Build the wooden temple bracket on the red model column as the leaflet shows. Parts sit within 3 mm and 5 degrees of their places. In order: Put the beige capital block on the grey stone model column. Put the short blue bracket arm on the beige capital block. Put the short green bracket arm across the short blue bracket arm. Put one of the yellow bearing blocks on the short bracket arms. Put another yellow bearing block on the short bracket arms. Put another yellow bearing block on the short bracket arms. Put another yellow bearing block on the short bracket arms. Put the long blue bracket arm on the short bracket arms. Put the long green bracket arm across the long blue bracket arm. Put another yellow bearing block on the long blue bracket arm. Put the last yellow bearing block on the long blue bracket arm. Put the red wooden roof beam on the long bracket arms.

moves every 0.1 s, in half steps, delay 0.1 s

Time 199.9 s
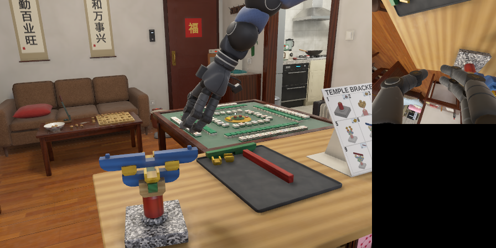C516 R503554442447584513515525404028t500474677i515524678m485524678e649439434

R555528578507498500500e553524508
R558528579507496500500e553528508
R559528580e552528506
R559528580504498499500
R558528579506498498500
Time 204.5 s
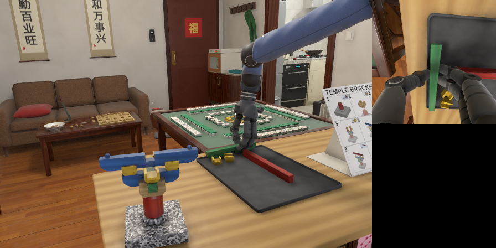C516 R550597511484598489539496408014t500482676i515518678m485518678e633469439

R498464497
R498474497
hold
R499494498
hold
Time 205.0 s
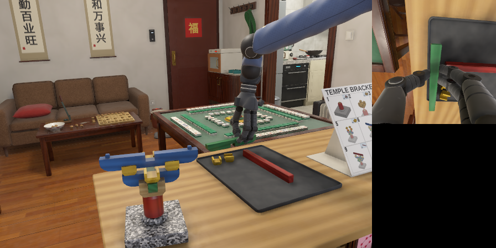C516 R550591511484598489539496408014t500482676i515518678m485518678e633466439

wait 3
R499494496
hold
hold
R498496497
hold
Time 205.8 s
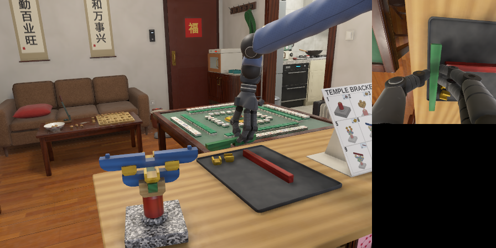C516 R550591511484598489539496408014t500482676i515518678m485518678e633466439

hold
R498482494
R496464491500502500500
R489450478501508502500
R483448463504514505500
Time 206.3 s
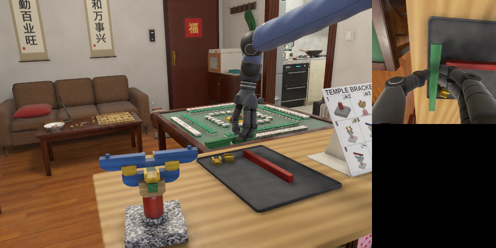C516 R549586510483598490537497407014t500482676i515518678m485518678e636462439

R478450454507520510500
R474454447509524516500
R472462441510524520500
R472468441512524523500
R470472443512526523500
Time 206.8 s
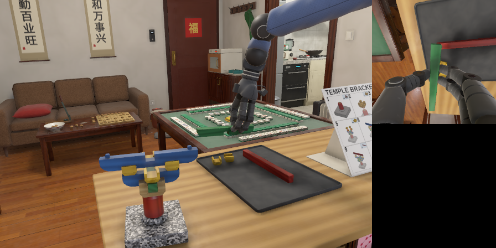C516 R543576498472596501520507402014t500482676i515518678m485518678e655459439

R470474443512526523500
R468476439512526523500
R468474437509526523500
R462472428505528521500
R457470422501530519500
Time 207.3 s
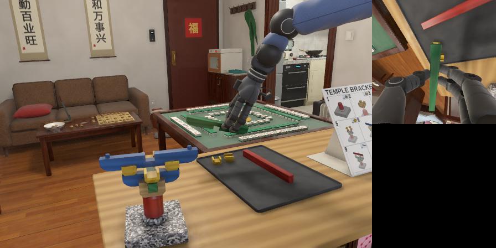C516 R535569483456587522492520402014t500482676i515518678m485518678e673463438

R452468418495532514500e475500503
R450466415489534508500e451484504
R450466412488534507500e441482504
R451466414488532507500e435484503
R451464414488532507500e428480501
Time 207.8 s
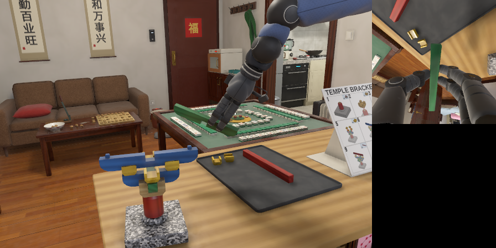C516 R522560462455583532460513409014t500482676i515518678m485518678e666461439

R450466415488534507500
R450466415488534507500
R451466414489534506500
R450466412489534506500e406468487
R448468412488534507500e403468482
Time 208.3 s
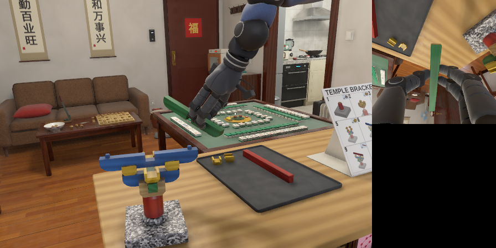C516 R510551439460584537433500426014t500482676i515518678m485518678e644455438

R449470414484532502500e399462475
R452474418480530497500e400436462
R453476423480528493500e401426454
R455478426477528489500e401422444
R455484429478526487500e407422437
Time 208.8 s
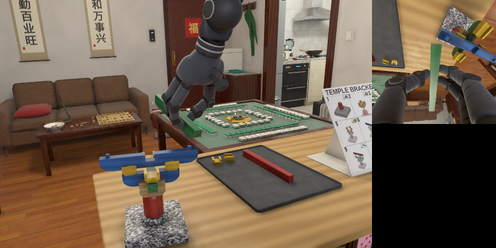C516 R495544415472590533413490453014t500482676i515518678m485518678e611435425

R455486429478526487500e409440438
R452492421481528487500e406450433
R451498420484528489500e405474438
R455508426490522493500e419504458
R465518439495514496500
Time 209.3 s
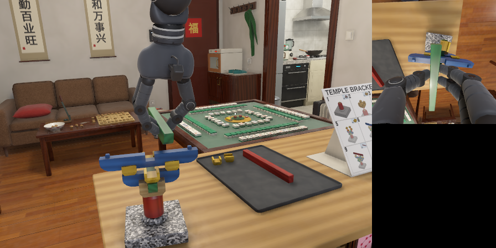C516 R484542397488597523403494476014t500482676i515518678m485518678e590423411

R479522461
R490522480500502500500
R497512492
R500502497
hold
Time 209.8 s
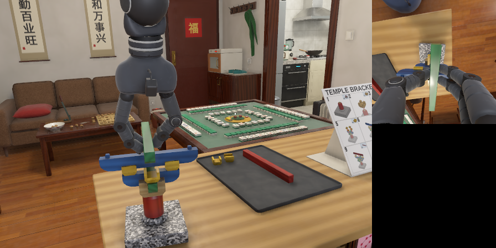C516 R479548387492597521401495483014t500482676i515518678m485518678e580427407

hold
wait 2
R502498499
R503498500
hold
hold
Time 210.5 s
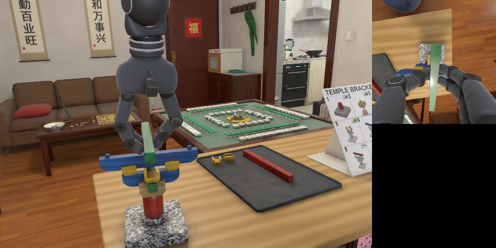C516 R479548387492597521402495483014t500482676i515518678m485518678e580427407

R500498497
hold
R500500497
R502504496504500499500
R502508493507500500500
R501508492506498501500
R502508493506498501500
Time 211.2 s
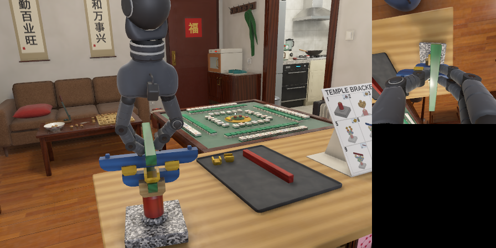C516 R479549387492597523402496483014t500482676i515518678m485518678e579428406

R504508495507500500500
R502508493508500501500
R501508492510500503500
R501508494508500501500
R500510497506500501500
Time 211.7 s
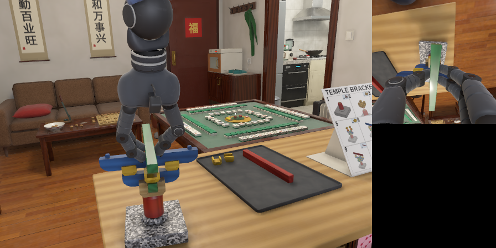C516 R480552386491595530402496482014t500482676i515518678m485518678e576428404

R500510497506500501500
R502510496
R502508496503500500500
R500508497e496504498
R500506497e497502500
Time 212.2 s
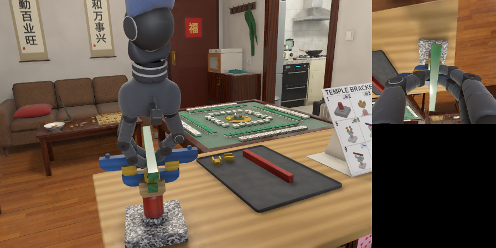C516 R480556386490594534402496482014t500482676i515518678m485518678e574429403

hold
R500500500
R501500502
R501498502
R501496502
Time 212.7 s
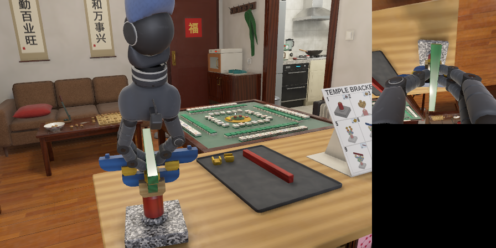C516 R480557386490594534402496482014t500482676i515518678m485518678e573429403

R500496500497500500500
R500498500494500499500
R500498503492500499500
R500498503492500499500
R501498502492500499500
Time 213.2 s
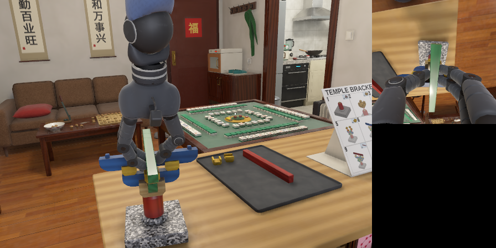C516 R479557387491595530402496482014t500482676i515518678m485518678e575430405

R500500500492500499500
R500502500492500499500
R500506500492500499500
R499508498
R499510498
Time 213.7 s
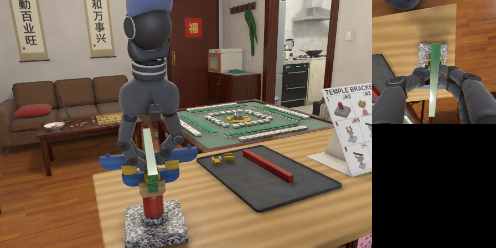C516 R479557388492597523402496483014t500482676i515518678m485518677e578432408

R499508498497500500500
R500496497500500500500
hold
hold
hold
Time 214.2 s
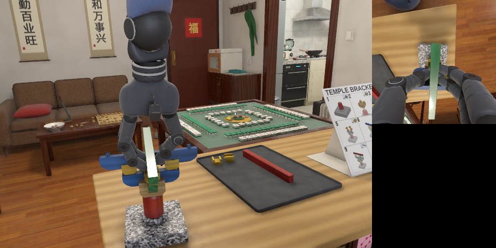C516 R479558388492597523402496482014t500482676i515518678m485518677e577433408

hold
hold
R500492497494500499500
R500486497492500499500
R500480500489500498500
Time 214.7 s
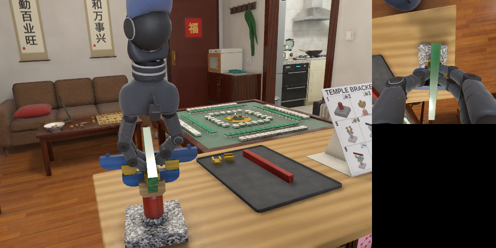C516 R479557387492597521402496482014t500482676i515518678m485518678e578433408

R501476502486500498500
R501476502485500496500
R500478500486498498500
R500482500489498498500
R500486500493500498500
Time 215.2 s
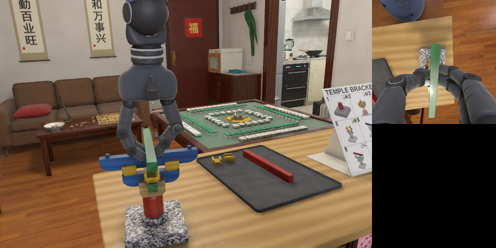C516 R479552388494599509402496483014t500482676i515518678m485518678e582434412

hold
R499496498
hold
hold
hold
R501502494508500501500
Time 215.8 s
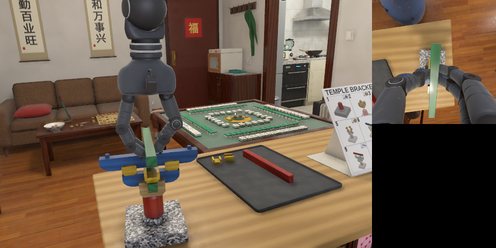C516 R479551388496600506402497483014t500482676i515518678m485518678e583434412

R503506490517500503500
R503508488520500503500
R502508489517500503500
R500508493511500502500
R502508496508502501500
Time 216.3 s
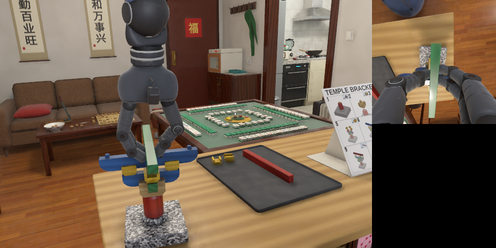C516 R480553387493598519402497482014t500482676i515518678m485518678e579432408

R502510499e494498495
R500510497503500500500e495500496
R500508497e496508501
R500506497
R500504497
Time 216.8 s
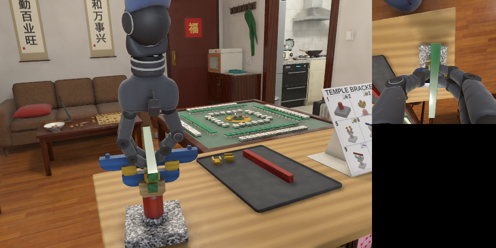C516 R480556387493597522402497483014t500482676i515518678m485518678e577432407

hold
R500498500
hold
R501498502
R501498502
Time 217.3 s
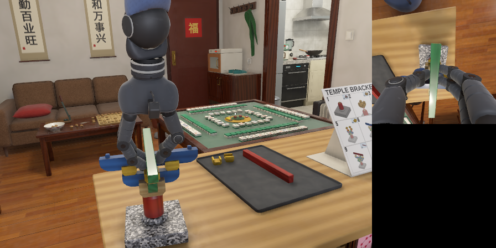C516 R480557387493597522402497483014t500482676i515518678m485518678e577432407

R498498501496500501500
R498498501492500499500
R501498502490500497500
R501498502492500499500
R500498500492500499500
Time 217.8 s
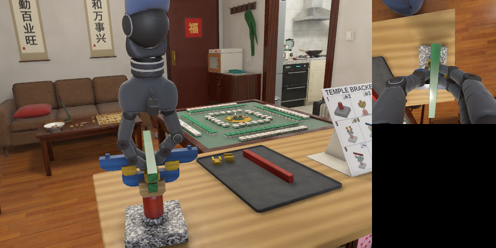C516 R479557388494599516402497483014t500482676i515518678m485518678e579435410

R500500500492500499500
R500504500494500499500
R500506500494500499500
R499506498
R499504498
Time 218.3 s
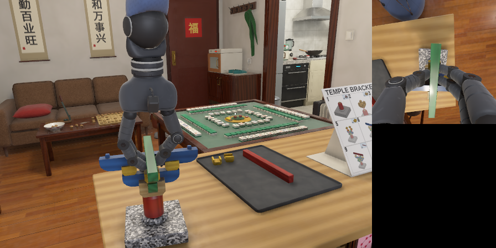C516 R479558388495599510401497483014t500482676i515518678m485518678e581437412

R500502497
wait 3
Rt500509497i500492498m500492498
Rt500499500i500499500m500499500
Rt500498500i500501500m500501500
Rt500497500i500503500m500503500
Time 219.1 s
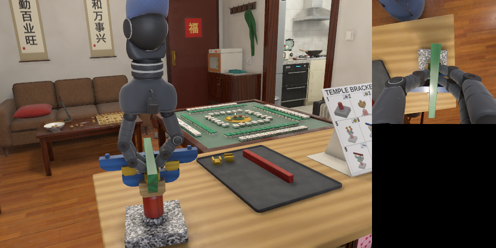C516 R479559388495599509401497483017t500479676i515519678m485519678e580438412

hold
hold
Rt500499500i500502500
Rt500499500
R500488497t500497500i500503500m500502500
R500474497t500497500
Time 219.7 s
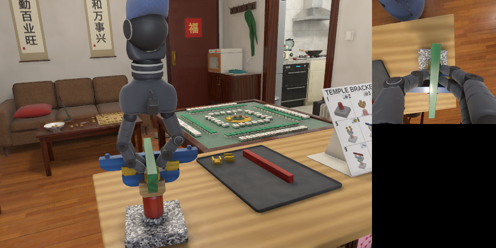C516 R479559388495599509401497483022t500477676i515522678m485522678e580438412

R502460503m500502500
R506450508e515470497
R514452519501496502500t500492500i500507500m500508500e526468501
R524462539504490502500t500492500i500508500m500508500
R533478555509484506500
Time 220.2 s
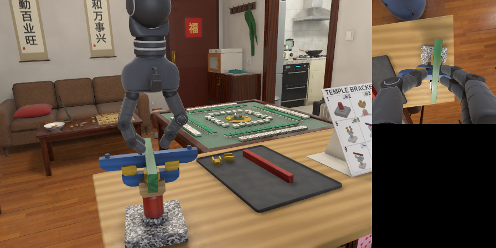C516 R482548393494599511402496480037t500469676i515529679m485529678e587430412

R540488565517478510500
R543494565522476513500
R542500561525478517500e575484527
R541508559526478515500
R538512559528476514500
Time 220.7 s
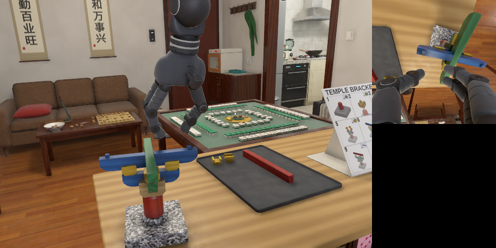C516 R492547410480595525409491460043t500467676i515532679m485532678e602426418

R539516563528476514500
R543520568526474511500
R545526574522472506500e584522533
R548532582517468500500e588526532
R550534585514466495500e591534532
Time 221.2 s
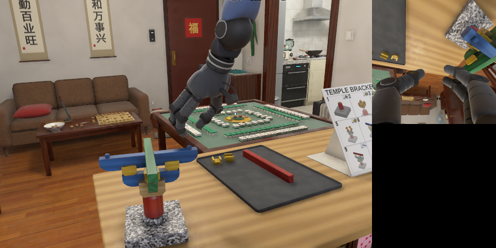C516 R505554432463585538425496434043t500467676i515532679m485532678e627429427

R551536589512464493500e591538530
R550538588512464493500e585538524
R550540588511464492500e580538521
R550538585507466490500e569534516
R546534583502466486500e551528512
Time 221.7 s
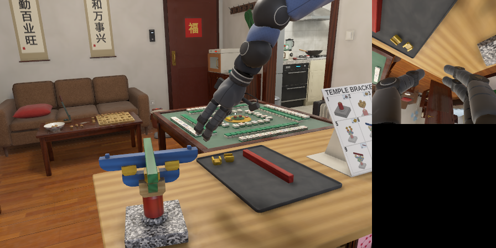C516 R517564454458585533449508415043t500467676i515532679m485532678e645436433

R543530578495468484500e530520507
R538528572491470482500e509516506
R534528567489470481500e491514504
R533530565486470481500e480524507
R534534567485470483500e482552516
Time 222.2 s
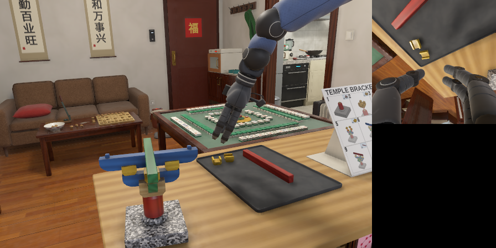C516 R528574474465593515478507403043t500467676i515532679m485532678e651440434

R535538568485470486500e477560517
R533544562488476491500e477566517
R527548550494482495500e483566515
R519544533499490498500
R510536517502496499500
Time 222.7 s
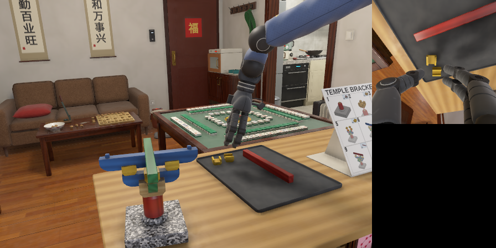C516 R538586490472596496501496400043t500467676i515532679m485532678e647454438

R504522505
R499508498
hold
hold
hold
hold
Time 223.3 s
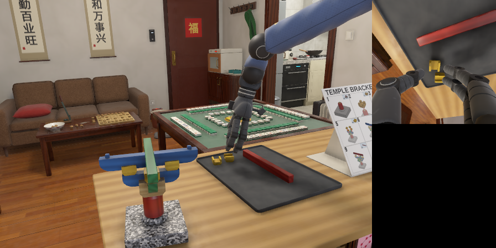C516 R538591492472596497502497400043t500467676i515532679m485532678e646458439

R498496497
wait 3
R496506498
R495514496500498500500
R495522496
R495526496
